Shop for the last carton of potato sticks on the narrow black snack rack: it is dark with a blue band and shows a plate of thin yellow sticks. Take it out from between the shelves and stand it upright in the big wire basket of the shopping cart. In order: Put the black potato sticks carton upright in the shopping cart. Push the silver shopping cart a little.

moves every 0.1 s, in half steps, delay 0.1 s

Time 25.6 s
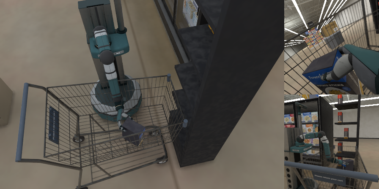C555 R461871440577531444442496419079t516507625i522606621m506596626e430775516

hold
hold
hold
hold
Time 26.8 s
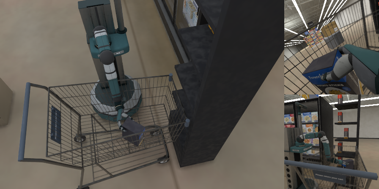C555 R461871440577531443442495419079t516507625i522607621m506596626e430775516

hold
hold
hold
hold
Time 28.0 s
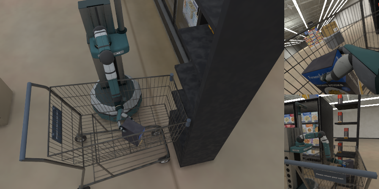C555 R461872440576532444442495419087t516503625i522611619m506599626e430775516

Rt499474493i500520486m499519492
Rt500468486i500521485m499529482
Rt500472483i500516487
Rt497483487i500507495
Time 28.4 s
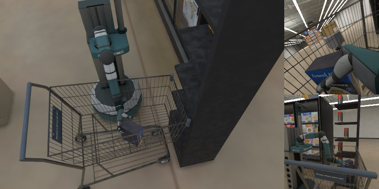C555 R461872440576532444442495419096t516468611i522634602m505628610e430775516

Rt499493492i500498502m499505495
Rt500498497i500495506m499502499
hold
R497488501
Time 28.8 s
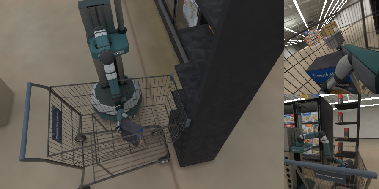C555 R461872440576532444442495419096t515464606i521631606m504631608e430775516

R493468501i500499501m500499500
R491444500499502502500
R493428496500500504500
R496418491502500508500
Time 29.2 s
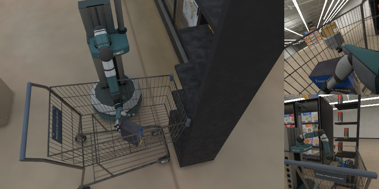C555 R459861439575533443442494419096t515464607i521630607m504630608e429764518

R501410487502498513500
R502416488499496513500
R503436490501498510500
R502458492501498507500
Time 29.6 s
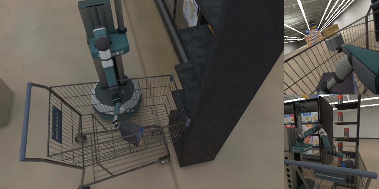C555 R459843437573541445444490418096t515464607i521630607m504630608e427749525

R503472495
R502486497
R501494498
hold
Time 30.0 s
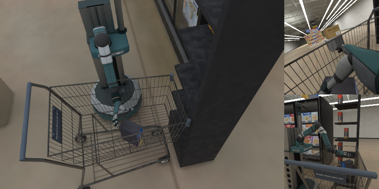C555 R459841436573541445444489418096t515464607i521630607m504630608e426746526

hold
R504488493502496513500t500504504i500493506m500494505
R507474483502492524500t500512509i500487510m500488510
R509464480501490531500t500512509i500486510
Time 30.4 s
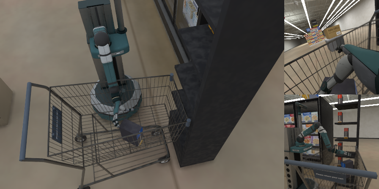C555 R460838434570548447447485416096t515468610i521624612m504625613e426743528

R510460478500488532500t500509507i500486509m500489509
R510460478501488535500t500506504i500488508m500488508
R511462476501488535500i500489506m500488507
R511462476502486533500t500504502i500487505m500487504
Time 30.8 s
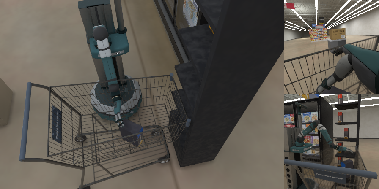C555 R462831430560565453461473412096t515479618i521609623m504610624e425737532

R511462476500486532500t500504503i500487503m500487502
R511462476500486532500t500507504i500492501m500489500
R512464475500484532500t500508504i500488500m500488500
R513468473502484533500t500512504i500489500m500488500
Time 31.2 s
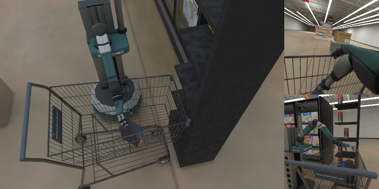C555 R464823425547578460478466409094t515485622i521594626m504595625e425734535

R512474470503484531500t500512503i500489500m500487501
R514480467501484531500t500510501i500489500m500488500
R515486465501482531500t500512500i500491500m500494500
R517490461501482531500t500510500i500495500m500495500
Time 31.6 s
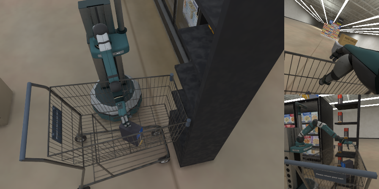C555 R467819418532589466499465407066t515499625i521580626m504581625e426736534

R518494460499480530500t500511500i500497500m500496500
R518496460499480530500t500511500m500497500
R516498459500480528500t500510500
R514510462501484523500t500505499i500495499m500497499
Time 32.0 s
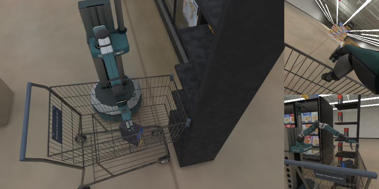C555 R470818409515594470520467408050t515513625i521577626m504578625e429744528

R513526468499488518500t500503500i500500499m500499500
R510534478500492509500t500507499i500496499m500497499
R506536485t500502500i500503500m500501500
R502534488i500502501
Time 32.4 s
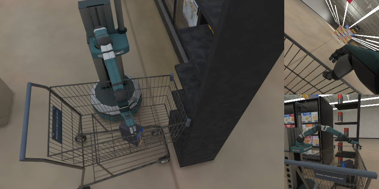C555 R472825404509595471529470409041t515518624i521575625m504575625e431753523

R501534489
R502526492
R501516494t500499500
R499510497
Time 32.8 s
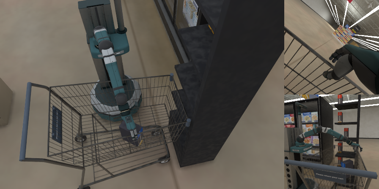C555 R472831402509595471528469409045t515517624i521577626m504577625e431758521

R500504500500500500500
R500500500
hold
Rt500505500i500494499m500496500
Ri500494499
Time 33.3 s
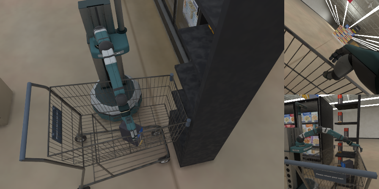C555 R472831402509595471528469409045t515517624i521577626m504577625e431759521

Ri500495500m500496500
Rt500504500i500496500m500496500
Rm500496500
Rt500503500i500496500m500496500
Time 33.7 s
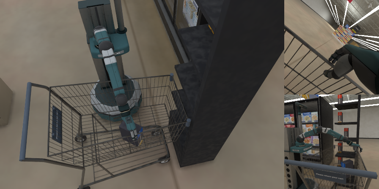C555 R472831402509595471528469409034t515522624i521570625m504571625e431759521

Rt500504500i500496500m500496500
Ri500496500m500496500
Rt500504500i500496500m500496500
Rt500504500i500496500m500496500
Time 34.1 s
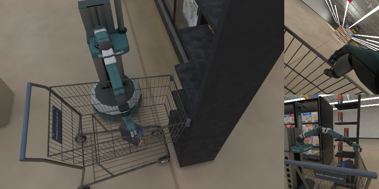C555 R472831402509595471528469409024t515526624i521565625m504566625e431759521

Rt500504500i500496500m500496500
Rt500504500i500496500m500496500
Rt500504500i500496500m500496500
Rt499504500i500496500m500496500
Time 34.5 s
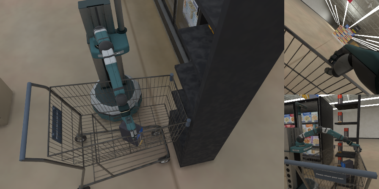C555 R472831402509595471528469409016t516531624i521561625m504562625e431759521

Rt499504500i500496500m500496500
Rt500504500i500496500m500496500
Rt500504500i500495500m500496500
Rt500504500i500495500m500496500
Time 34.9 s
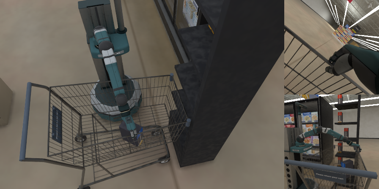C555 R472831402509595471528469409006t515535624i521557625m504557625e431759521

Rt500499500i500500499m500495500
Rt500504499i500497499m500499500
Rt501511496i499493497m500498498
Rt502518494i499488496m500496497
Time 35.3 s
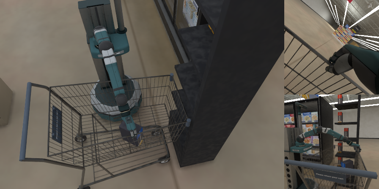C555 R472831402509595471528469409002t515538624i521555625m504555625e431759521

Rt502518493i499488495m500495497
R498498499i499487495m500494497
R496498500
R492498498m501494497
R488498498500502500500
R483498497
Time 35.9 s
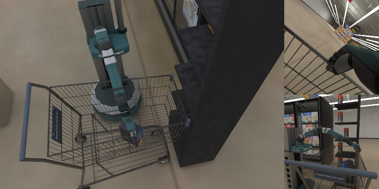C555 R471831402509595471528470409001t516538624i521555626m504555625e431758521

R480498495498502499500
R477498496498502499500
R477498496500504500500
R475498495
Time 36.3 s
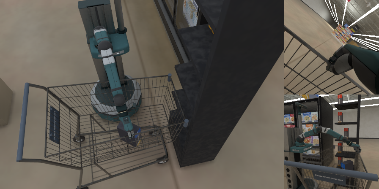C555 R467831401508595471526469408001t516538624i521554626m505555625e429758521

R478498494500502500500
R480498495500502500500
R481498496500502500500
R483498497498502499500
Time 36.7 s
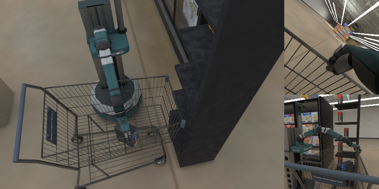C555 R463831400507595471524470408001t515538624i521554625m505555625e427758520

R486498497498502499500
R489498499
R494498499
R496498500500500500500
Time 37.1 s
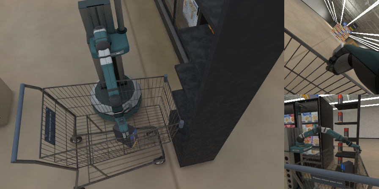C555 R461831399507595470523469408002t515538624i521554625m505555625e427757520

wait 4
R497496501
hold
hold
Rt501508498i499494498m500497499
Rt500501500i500499500m500499500
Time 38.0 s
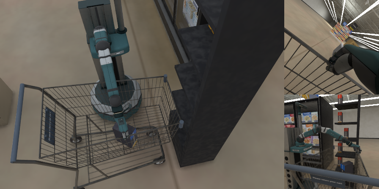C555 R460831399507595470523469408002t515538624i521554625m505555625e427757520

Rt500498500i500502500m500502500
Rt500496500i500504500m500504500
Rt500490500i500514500m500511500
Rt500477500i500523499m500522500
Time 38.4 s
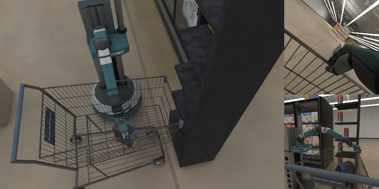C555 R460831399507595470523469408008t515534624i521557626m504558626e426757520

R500500500t500469500i500530500m500526500
Rt500467500i500534499m500529500
Rt500465495i500536494m500533497
Rt501469491i500534487m500540487
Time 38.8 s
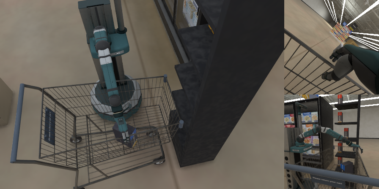C555 R460831399507595470523469408077t515500625i521595626m504590626e426757520

Rt500470483i500526485m500534483
Rt498480486i500518487
Rt498488490i500510492m500510492
Rt500493494
